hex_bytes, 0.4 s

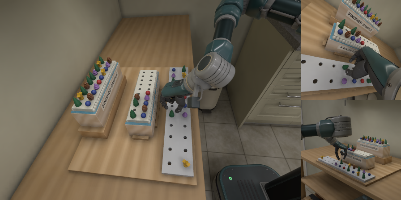R 36 445 342, -1 100 1, -88 -1 47, 14, tips 15 27 124, 16 68 125, 6 44 74, -9 40 66, -21 39 60. Camera 518, -7 75 66, 100 10 0

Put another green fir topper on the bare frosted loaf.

80080B8FA800800800DCA7FF8148007FA7EF801800800800800800800800800800
